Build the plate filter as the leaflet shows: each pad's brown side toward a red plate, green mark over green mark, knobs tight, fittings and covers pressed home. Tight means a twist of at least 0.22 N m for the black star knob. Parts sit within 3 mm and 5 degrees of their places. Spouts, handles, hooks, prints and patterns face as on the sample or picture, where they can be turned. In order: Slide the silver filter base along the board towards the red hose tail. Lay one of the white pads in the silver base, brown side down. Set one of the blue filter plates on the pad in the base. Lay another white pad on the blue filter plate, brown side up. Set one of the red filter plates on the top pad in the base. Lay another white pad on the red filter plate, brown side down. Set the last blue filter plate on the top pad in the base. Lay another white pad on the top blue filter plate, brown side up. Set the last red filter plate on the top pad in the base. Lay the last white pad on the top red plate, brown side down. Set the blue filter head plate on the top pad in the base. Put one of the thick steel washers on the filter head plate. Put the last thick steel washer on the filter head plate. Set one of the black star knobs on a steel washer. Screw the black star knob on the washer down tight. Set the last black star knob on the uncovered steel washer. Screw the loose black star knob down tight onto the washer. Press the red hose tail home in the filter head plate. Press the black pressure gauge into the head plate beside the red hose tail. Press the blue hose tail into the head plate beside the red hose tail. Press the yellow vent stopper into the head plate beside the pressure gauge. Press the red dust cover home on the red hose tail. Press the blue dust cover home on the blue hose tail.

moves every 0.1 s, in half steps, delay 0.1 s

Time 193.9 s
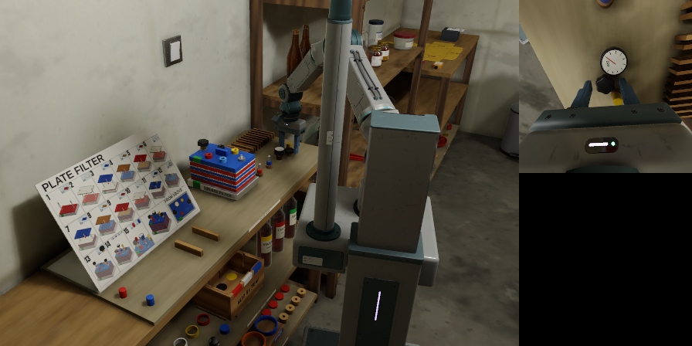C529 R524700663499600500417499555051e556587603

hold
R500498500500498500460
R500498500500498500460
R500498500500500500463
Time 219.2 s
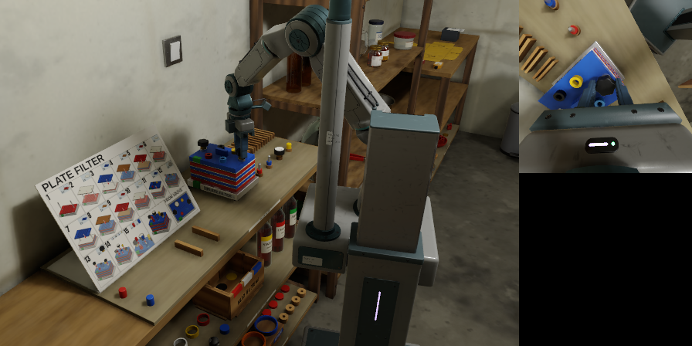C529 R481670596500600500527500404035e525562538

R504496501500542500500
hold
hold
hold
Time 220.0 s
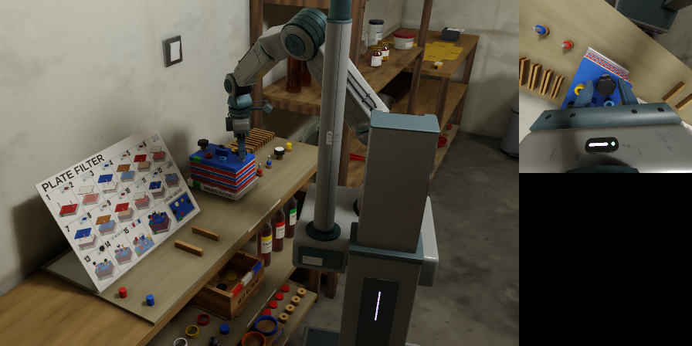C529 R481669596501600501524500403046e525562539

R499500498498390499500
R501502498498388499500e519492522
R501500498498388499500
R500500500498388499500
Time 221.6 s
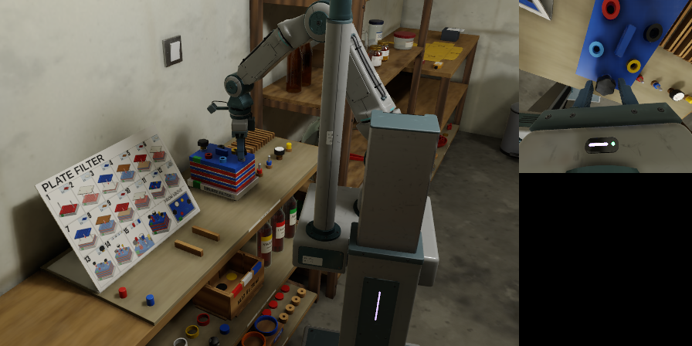C529 R481670596501600500483500599046e540558559

R500500500498406501500
R499500502499426502460
R500500500500458500460
R501500498500490500463
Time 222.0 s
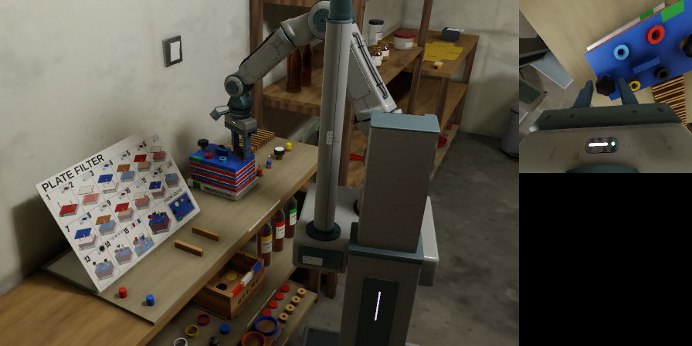C529 R481670596500600500430500571036e542559562

R501500498500526500500
R501500498500552500500
R501500498500580500500
R501500498502600499500
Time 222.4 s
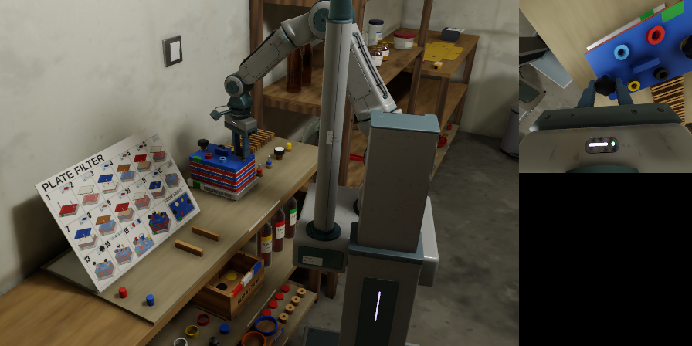C529 R481670596500600500446500584035e541558560

R501500498502612499500e480500469
R501498498502612499500
R500498500502612501500
R500498500504612501500
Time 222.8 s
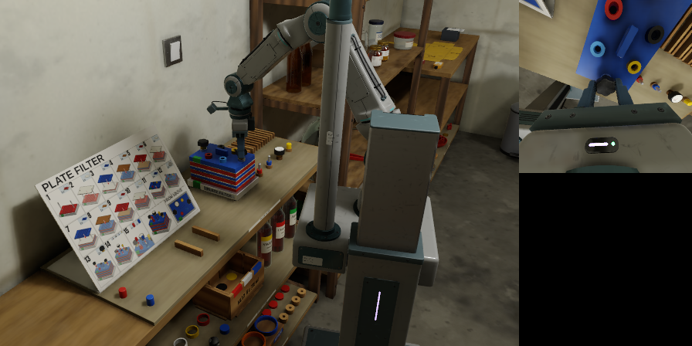C529 R481670596501600499518501598035e538559556

R500498500504612499500
R500498500504612499500
R500498500505612497500
R500498500505612497500
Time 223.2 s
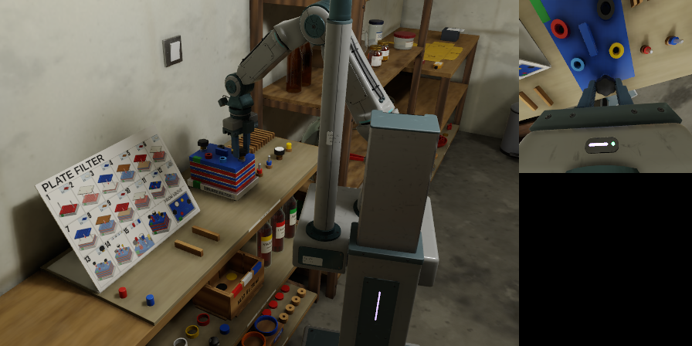C529 R481670596499600499581501558035e535559551

R502498501503612497500e476504468
R502498501503612497500
R502498501503612497500
R502496501501614496500
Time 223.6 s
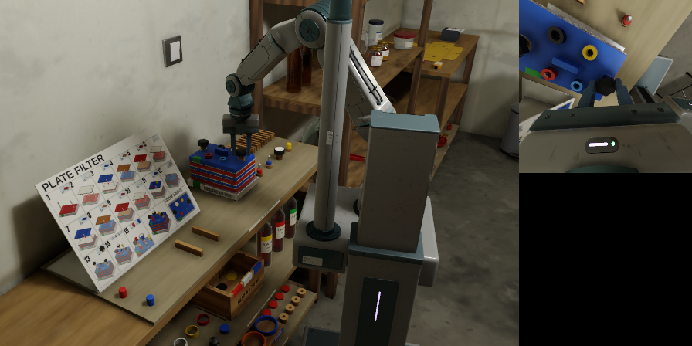C529 R481670596499600500599501485035e531559546

R502496501501614498500
R502496501501612498500
R502496501501612498500
R502496501501608498500e473512470
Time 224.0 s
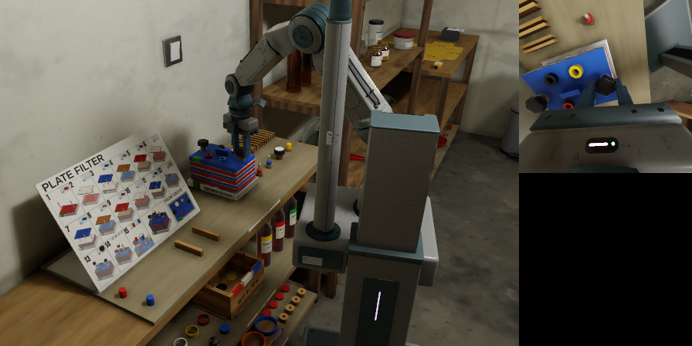C529 R481670596500600500560500420035e527561541

R502496501501594498500
R502496501502574501500
R502496501502544501500
hold
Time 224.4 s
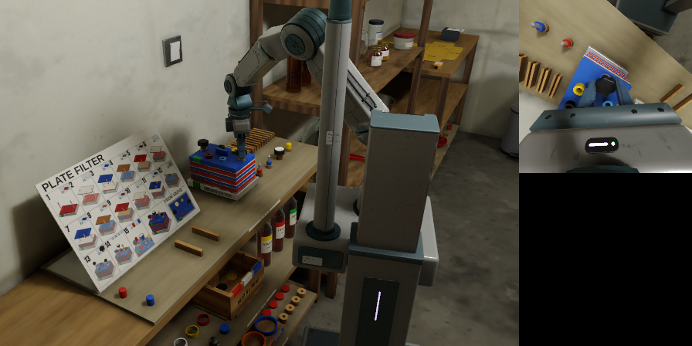C529 R481670596500600500505500400035e523563537

hold
hold
R502496501500474500511
R502496501500446500500
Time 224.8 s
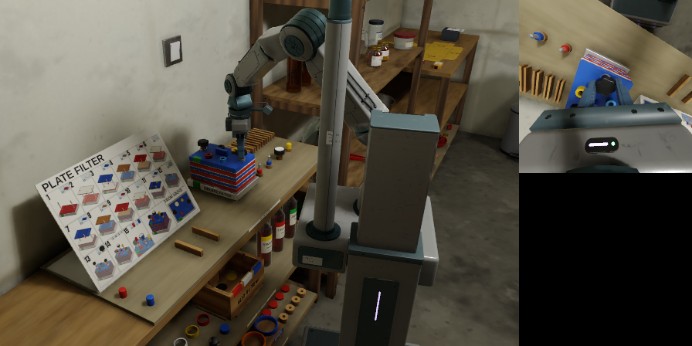C529 R481670596500600500502500400035e524563537

R502496501500416500500
R501500498501400498500
R501500498498390499500
R501502498498388499500e518494524
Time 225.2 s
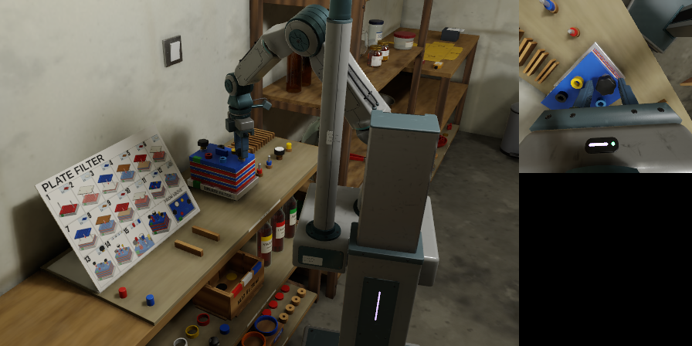C529 R481669596501600501557500418046e528560542

R500500500498386499500
R499500498498386499500
R500500500498388499500
R502500501498388499500
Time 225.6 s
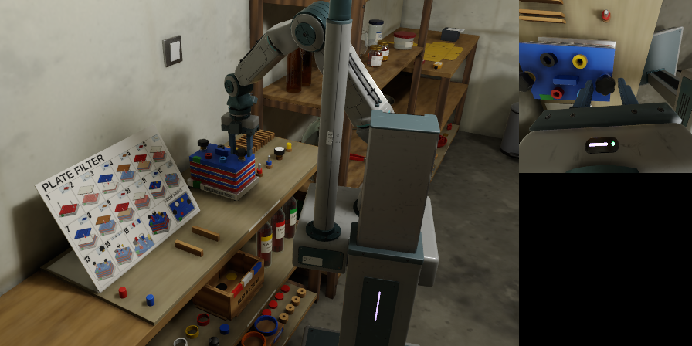C529 R481670596501600500598499482046e532559547

R500500500498388499500
R500500500498388499500e515498521
R500500500498388499500
R501500498498386499500
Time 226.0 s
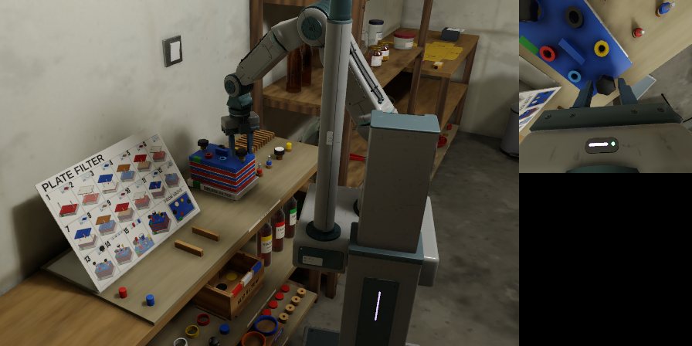C529 R481670596501600501583499556046e535559551

R502500501498386499500
R502500501498388499500
R500500500498388499500
R500498500498388501500e513500518
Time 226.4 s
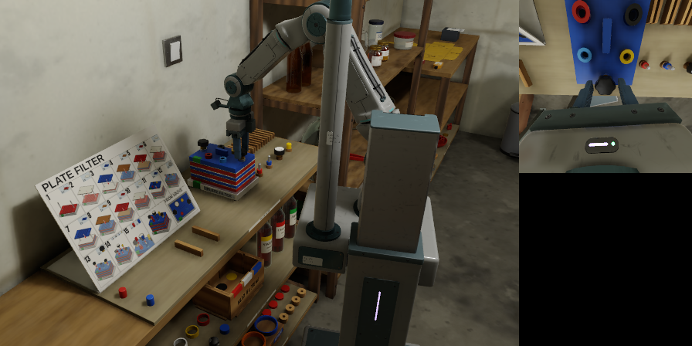C529 R481670596501600501520499598046e539558557

R500500500498388501500
R500500500498388499500
R501500498498386499500
R500500500498390499500
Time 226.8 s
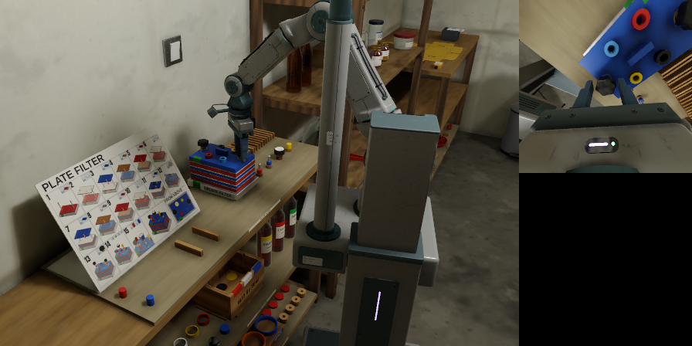C529 R481670596501600500446500584046e541559561

R500500500499404502500
R500500500500426500460
R500500500500458500460
R500500500500490500463
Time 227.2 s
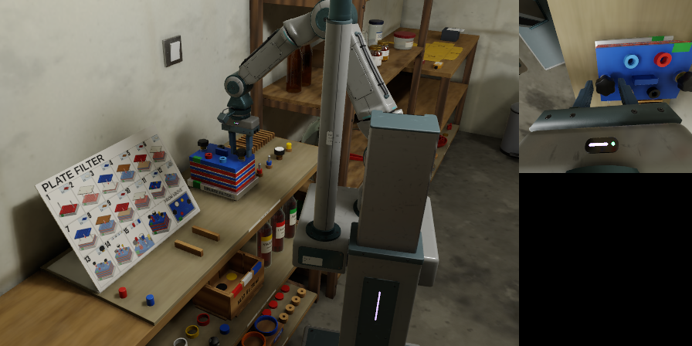C529 R481670596501600501407500538036e544559565

R502500501500526500500
R502500501500556500500
R502500501500586500500
R502500501500606500500e480496474
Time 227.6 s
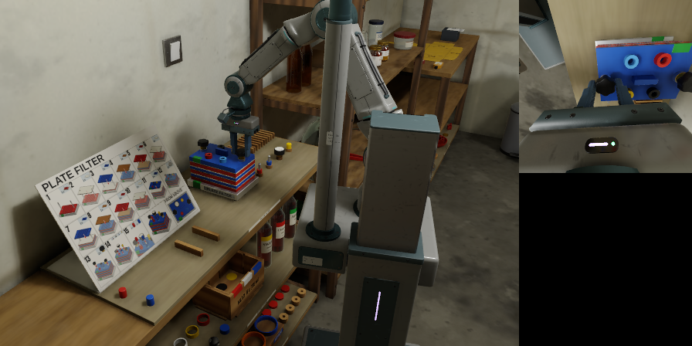C529 R481670596500600500418500557036e543559563

R502500501502618499500
R502500501502620499500
R502500501502618499500
R502498501502618499500
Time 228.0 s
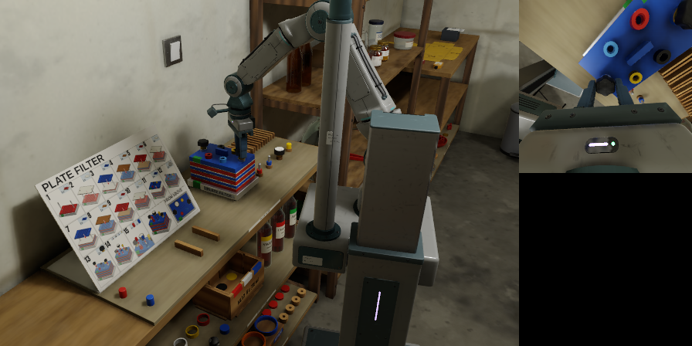C529 R481670596501600500474500596036e540558559

R502498501502618499500
R502498499504620499500
R502498499504620499500
R502498499505620497500
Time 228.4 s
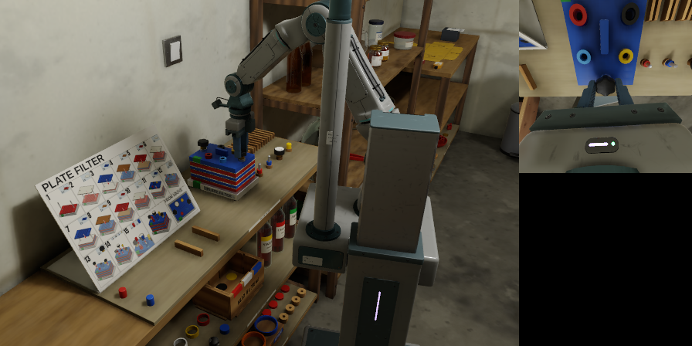C529 R481670596500600499561501580036e536558553

R502498501503618497500e476504466
R502498499503618497500
R502498499503620497500
R502498499503618497500
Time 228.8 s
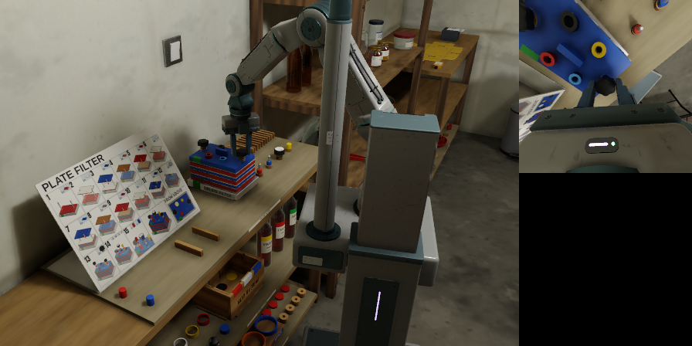C529 R481670596499600500599501511036e532559548

R502498499501602496500
R501498498501580496500
R500496500501548498500
hold
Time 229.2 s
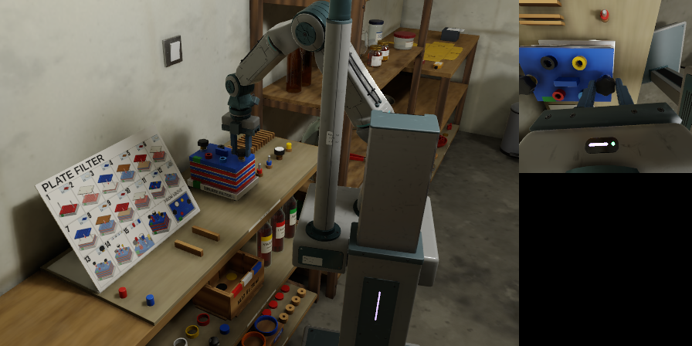C529 R481670596500600501587501450036e530560544

R500496500499506498500
hold
R502496501
R502496501501504498512
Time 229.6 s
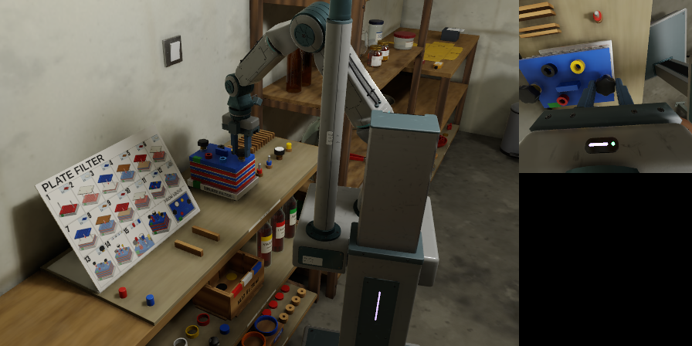C529 R481670596500600500585500447036e530560544

hold
hold
R500502500498500499500
R500494500
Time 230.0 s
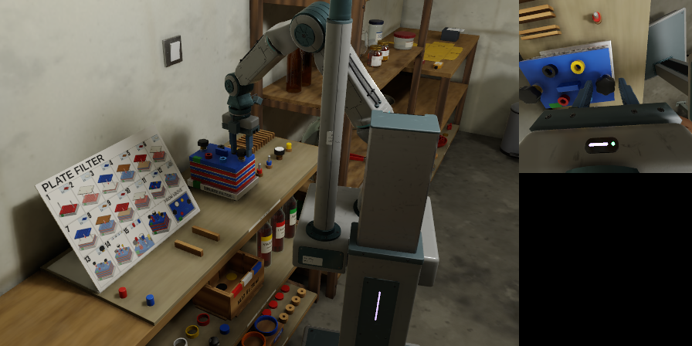C529 R481669596501600501584500446048e529560544

R502478499
R503468503500498500500
R505470510500494500500
R512480522500486500500
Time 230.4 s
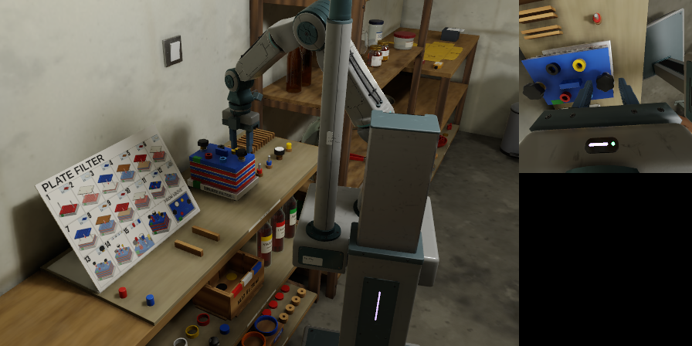C529 R482665597501600500585500448048e532558543

R521492537500476500500
R529498552500468500500
R534502564500462500500
R535502568499458502500e506508537
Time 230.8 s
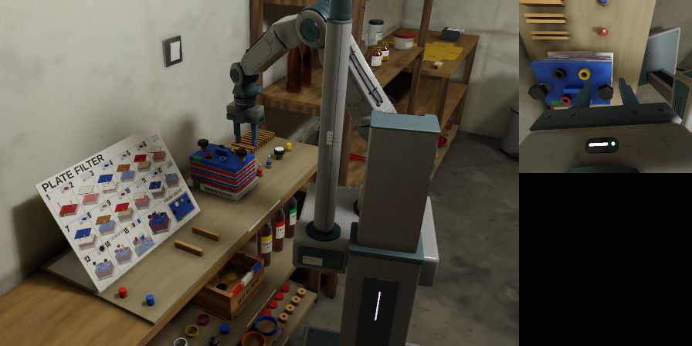C529 R486664606500600501594500466048e534558549

R538504569499458502500
R536524564499460502500
R532558557500466500500
R523588542500474500484
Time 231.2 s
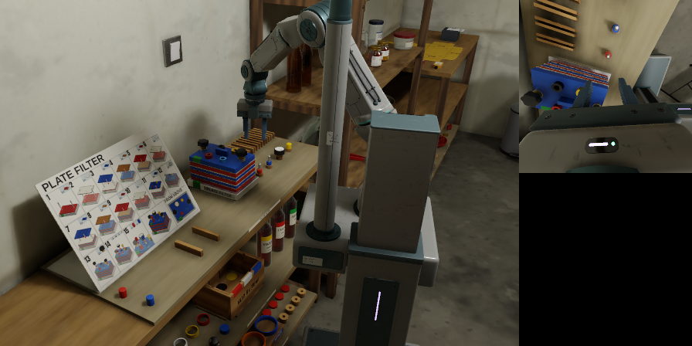C529 R493669619499600500600501492048e534562558

R514602525500482500500
R507592512500490500500
R504568507
R503538505502498501500
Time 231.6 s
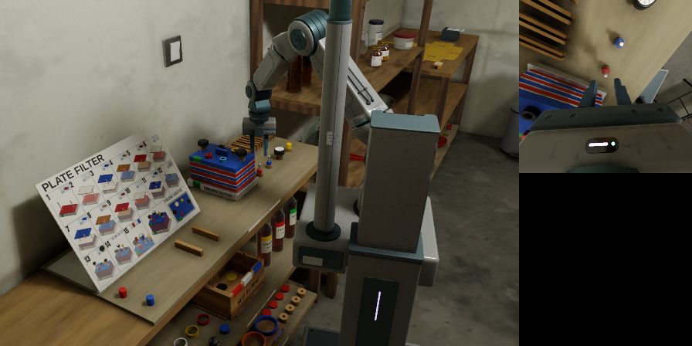C529 R495687623500600500600500501032e529570567

R503514503
hold
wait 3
R501500498
hold
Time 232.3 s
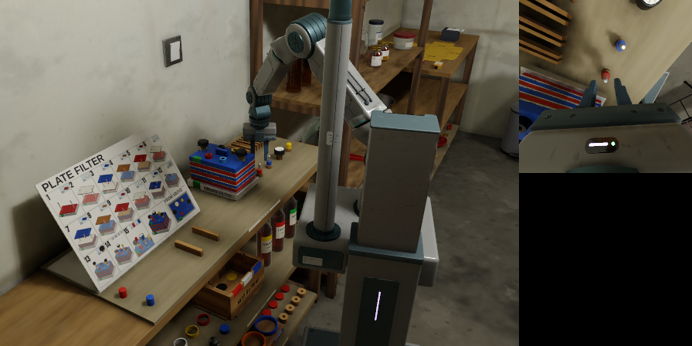C529 R495688624499600501600501502032e528570568

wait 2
R500512500
R500528500
R500544500
R500548500
